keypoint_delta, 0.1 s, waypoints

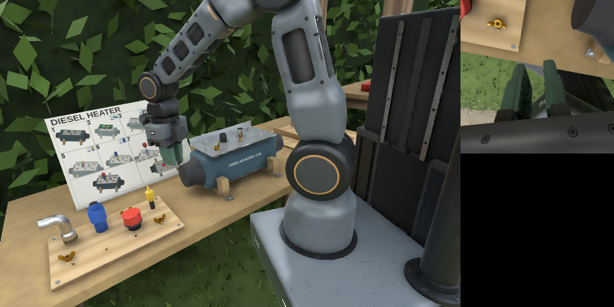R -172 267 611, 1 100 0, 51 0 86, 17. Base. Camera 429, -3 40 92, 100 8 0

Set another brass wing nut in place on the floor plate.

R456559452529501497468501503 B500500500
